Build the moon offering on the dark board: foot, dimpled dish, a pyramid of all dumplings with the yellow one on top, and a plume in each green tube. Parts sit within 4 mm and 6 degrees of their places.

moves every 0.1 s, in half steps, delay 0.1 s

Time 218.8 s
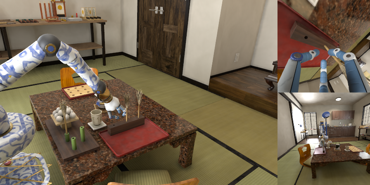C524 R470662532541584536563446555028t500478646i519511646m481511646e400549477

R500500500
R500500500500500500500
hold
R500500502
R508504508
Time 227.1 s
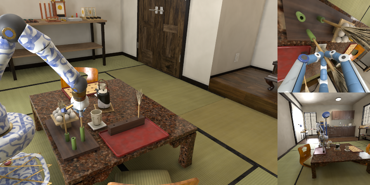C524 R419642501483584552474445580005t500492646i510505646m490506646e385527441

Rt500503499i490496495m510496495
R500504500498500500500t500501500i492497496m508497497
R498508500i494498497m506498498
R498516500t500500499i495499498m505499498
R498524500i497499499m504499498
R500528500t500499500
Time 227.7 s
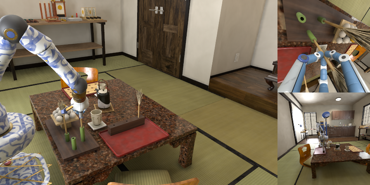C524 R419645501483584551474446580006t500491646i510506646m489506646e387529441

R500526500i498499499m503499499
R500520500i498500499m502500499
R500514500
hold
Ri498500499m501499499
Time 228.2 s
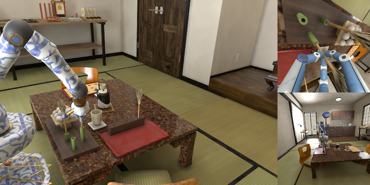C524 R419650501483584551474446580007t500490646i511506646m489507646e390532440

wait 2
Ri499500500m501500500
Ri500500501m501500500
Rt500499500i501500500m499501500
Rt500498500i502501500
Rt500497500m498501500
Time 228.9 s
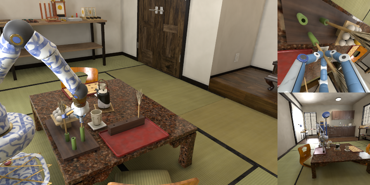C524 R419650501483584551474446580009t500489646i511506647m488507647e390532440

Rt500496500i503502500m497502500
Rt500490500i507504500m493504500
Rt500487500i511506500m490506500
Ri508505500
Ri505503500
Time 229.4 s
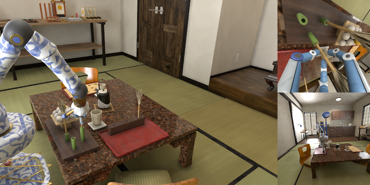C524 R419650501483584551474446580033t500475646i521512646m479513646e390532440

Rm498501500
Ri501501500
hold
hold
hold
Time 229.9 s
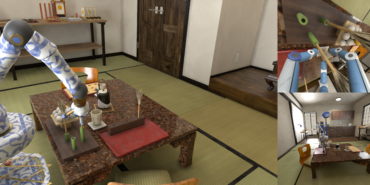C524 R419650501483584551474446580037t500474646i523513646m477514647e390532440

hold
hold
hold
R505500486
R509500472t500502500i498499500m502499500e496498496
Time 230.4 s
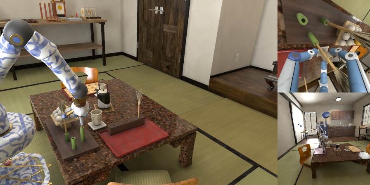C524 R419650500483584551474446580037t500474646i523513647m477514647e390532440

R514500461t500504500i496498500m504497500e495498490
R518502459498502498500i496498500e499500484
R528508465500512500500t500500501i499499499m501499499e505506482
R539514476500522500500t500501501i499499500m501500500e511512485
R551518487500530500500t500501500i499499500m501500500
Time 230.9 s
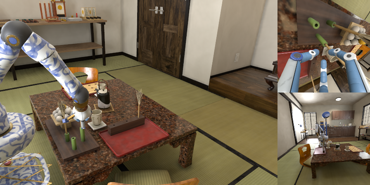C524 R426652490488584552481446582030t500477647i520511646m480511646e391533436

R560520497500534500500t500501499
R566520507500538500500t500501500
R567518519500538498500
R566514535500538498500
R564512547500538498500
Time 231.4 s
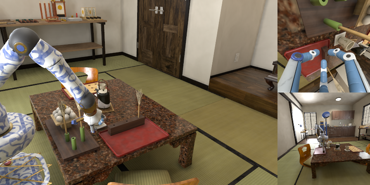C524 R444657494506584554510446584028t500478647i519511646m481511646e397539437

R563510559500538498500
R560506567500536498500
R556504575500536500500
R552502579500538500500
R552502581500540498500
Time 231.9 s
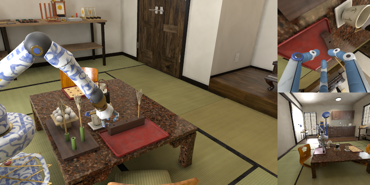C524 R461659511523584548537446576027t500478647i519511646m481511646e402544453

R550502580500538498500
R550502576500538498500
R550504572500538498500
R551506565500538498500
R553508565500538498500
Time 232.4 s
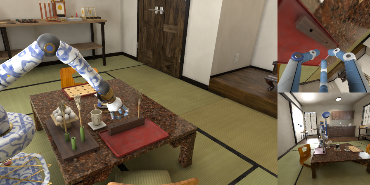C524 R474660529537584539559446560027t500478647i519511646m481511646e400549475

R556506567500532498500
R551504565500524498500
R537502552498514496500
R522502537
R511500519
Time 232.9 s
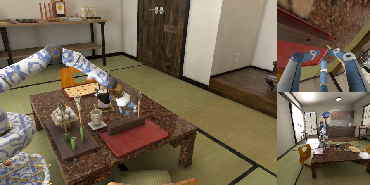C524 R487661545545584529570446546027t500478647i519511646m481511646e394567502

hold
R500498502
hold
R502500502
R510504505
R521510513
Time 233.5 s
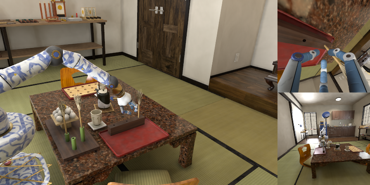C524 R488661546546584529570446546027t500478647i519511646m481511646e394569502

R531512518502502500500
R537508522
R533504520
R525502517
R514500509
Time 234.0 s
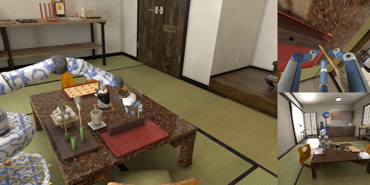C524 R496664551545584529571446546027t500478647i519511646m481511646e398582503

hold
hold
hold
hold
Rt500501500
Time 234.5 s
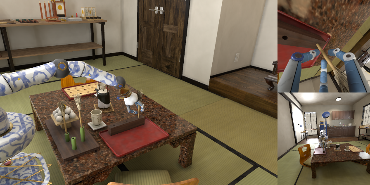C524 R497664552546584530570445545027t500479647i519511646m481511646e399583502

Ri499500500
R500500502t500505498i495497498m505497498
R502500502t500503500i499499500m501499500
Rt500504501i497498501m503498501
Rt500502501m502499501
Rt500504500i496498500m504498500
Rt500506500i495497500m504497500
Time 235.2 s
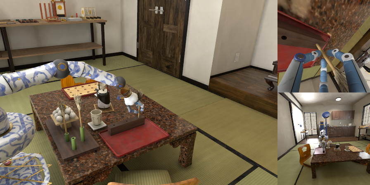C524 R497664552546584530570445545018t500484647i515509647m485509647e399583502

Ri495498500m504498500
Rt500506500i496498500m504498500
Rt500501500i499500500m504498500
Rt500500499m504497500
Rm502498500
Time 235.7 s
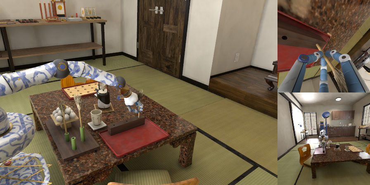C524 R497664552546584530570445545009t500489648i512507648m490506647e399583502

Rt500507498i494496497m503498498
Rt500510496i489494494m507497495
hold
Rt500507497m508497496
Ri491494495
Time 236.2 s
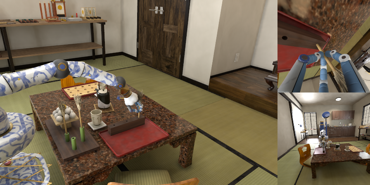C524 R497664552546584530570445545005t500491646i511507647m491505646e399583502

Rm508496496
hold
Ri490493494m509496495
Rt500505498i492495496m507497497
Rt500502499i497498499m502499499
Rt500499500i500501500m499500500
Rt500499500i501501500m499501500
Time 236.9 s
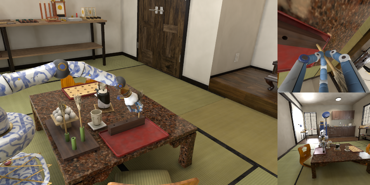C524 R497664552546584530570445545006t500491647i512507647m490505647e399583502

Rt500498500i502501500m498501500
Rt500498500m498502500
Rt500493500i504503500m495503500
Rt500488499i508504499m492505500
Rt500491499i506503499m494504500
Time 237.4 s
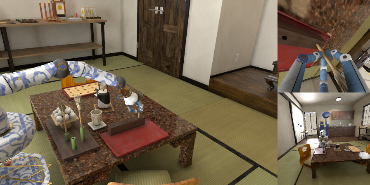C524 R497664552546584530570445545013t500487647i514508647m487507647e399583502

Ri503501500
Rt500499500
hold
hold
hold
R502498502i498499499m501499499
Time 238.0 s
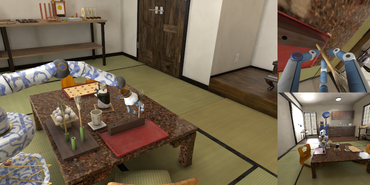C524 R497664552546584530570445545028t500478646i519511647m481511647e399583502

Rt500503499i494497498m505497498
Rt500502500i497499500m502499500
Rt500504501i497498501m503498501
R502498502t500503501i497498501m502499501
Rt500505500i495497500m504498500
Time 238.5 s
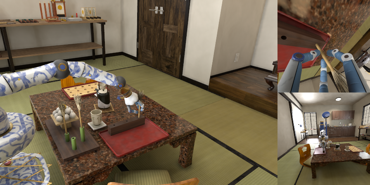C524 R498664552546584530570445545019t500482647i515508647m485509647e399584502

R500500500t500506500i495497500m504497500
Rt500505500i495497500m504497500
Rt500505500i495497500m504497500
Rt500500499i494497500m505498500
Rt500503498i496498497m503499498
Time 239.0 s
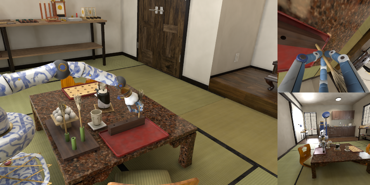C524 R498664552546584530570445545008t500487647i509505648m489506648e399584502

Rt500506497i493496495m507496496
Rt500509496i489494492m511494493
Rt500509496i488494493m512494493
hold
Rt500507497
Ri489493493
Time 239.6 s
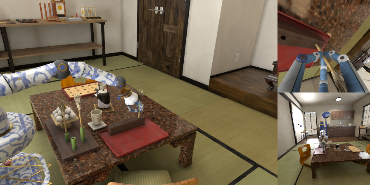C524 R498664552546584530570445545005t500489646i508505647m490506647e399584502

hold
hold
R500484500
R500468500
R500450500
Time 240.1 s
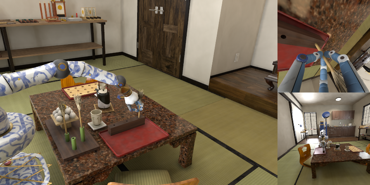C524 R498660552546584530570445545005t500489646i508505647m490506647e399582502

R500438500
R496432496500498500500e484460505
R489436489500496500500e482450503
R470442469500488500500e477416487
R449448451500480502500
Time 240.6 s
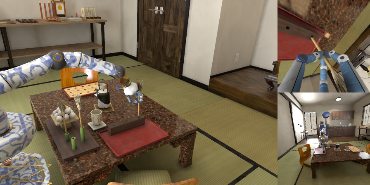C524 R495644549545584532568445548005t500489646i508505647m490506647e394567502

R435456435500474502500
R430466427498472502500i488494493m512493493
R430468422498470502500
R432472419498470502500
R436476417500470502500
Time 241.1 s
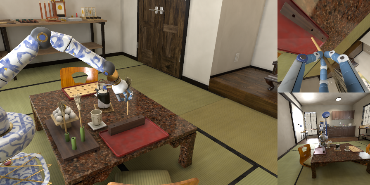C524 R476634530536584542554445564005t500489646i508505647m490506647e388540483

R440478415500470502500
R443480413500466502500e483458435
R443480411500464502500e483466441
R446484415498464502500
R446488419498462502500
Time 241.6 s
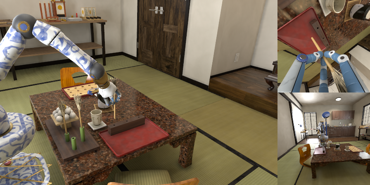C524 R460629507522584550531445577005t500489646i508505647m490506647e383528465

R442492427500462504500
R436494433500462504500
R427498442498462502500
R417502448500462502500
R410508455500462502500
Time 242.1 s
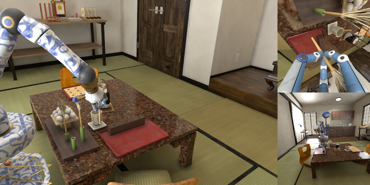C524 R443627492505584554506445584005t500489646i508505647m490506647e379523456

R406514459498464502500
R402520465498464502500
R404526471500466502500
R417534476500472502500
R431538482498478502500
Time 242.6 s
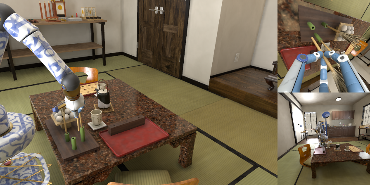C524 R415634482487584553478445581005t500489646i508505647m490506647e372519451

R459538490498486502500
R484532497
R498520498
Rt500506498i488494493m513493492
hold
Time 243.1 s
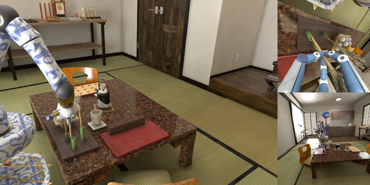C524 R410640481483584552474446580005t500489646i508505647m490506647e375521451

hold
hold
R506510508
R511520515
R509518514
R504510508
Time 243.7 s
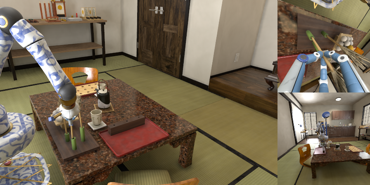C524 R412643483483584551474446580005t500489646i508505647m490506647e378523451

R502508506
R500508504
R500506504
R502506504e506504508
R502510502e508506508
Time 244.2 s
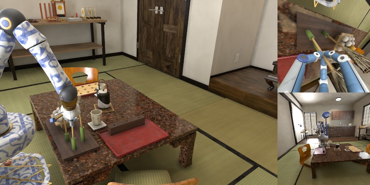C524 R412645484483584551474446580005t500489646i508505647m490506647e380524452

R500512500
hold
hold
R500500500502500500500
hold
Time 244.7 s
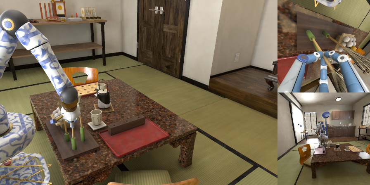C524 R412647484483584552474446580005t500489646i508505647m490506647e381525453

hold
R498504496500500500500t500504498i489495494m512494493
R496508492498500498500t500503498i492497495m510496494
R496516494t500502499i493497496m507497496
R498524498t500501499i494498497m506497497
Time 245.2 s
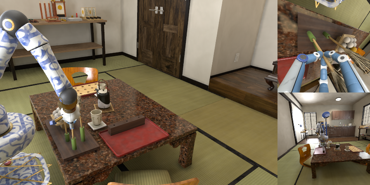C524 R411649483484584551473446580006t500489646i508505647m490506646e382525452

R500528500t500501500i495498498m505497498
R500526500i496498498m504498498
R500520500t500501500m504498498
R500514500i496498498m503498498
Ri497498498
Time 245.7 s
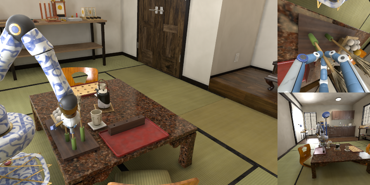C524 R412655483484584551473446580007t500489646i509506647m489507647e387529452

hold
R500502500m503498499
hold
Rt500499500i498499499m502499499
Rt500499500i499500500m501500499
Ri501500500m500500499
Rt500499500i501501500m499501500
Rt500498500i502501500m498501500
Rt500497500i502501500m498501500
Rt500495500i506503500m495503500
Rt500490500i510505500m491505500
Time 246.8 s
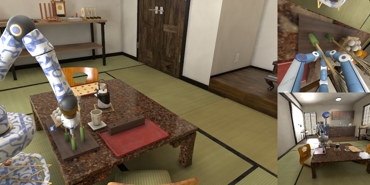C524 R412656483484584551474447580013t500485646i511507647m486508647e387529452

Rt500489500i511506500m491505500
hold
hold
hold
hold
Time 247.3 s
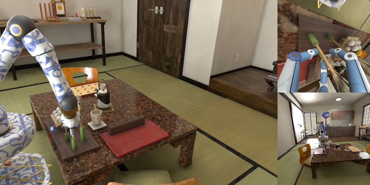C524 R412655483484584551473447580037t500473646i523514647m477513647e387529452

hold
R503500486
R510498469t500497500i502501500m498501500
R516498453t500492500i507504500m493504500
R521494439t500489500i510505500m491505500
R524478425t500492500
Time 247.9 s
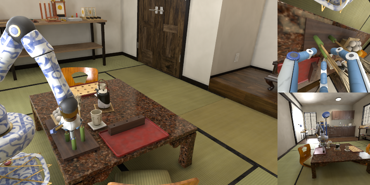C524 R415655473484584551473446580051t500466647i529517647m471517647e388530448

R528458416
R528446418
R524444429
R517454449
R510472469e496496500
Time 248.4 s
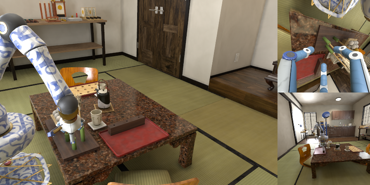C524 R421642454484585551473447580060t500462647i533519647m468519647e384526442

R505488486
hold
R500500500
hold
hold
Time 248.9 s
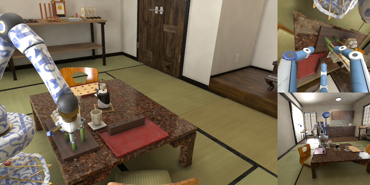C524 R422640452484584551473446580060t500462647i533519647m468519647e384526442

hold
hold
hold
hold
hold
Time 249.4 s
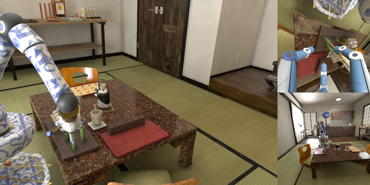C524 R422641452484584551473447580060t500462647i533519647m468519647e384526442

done
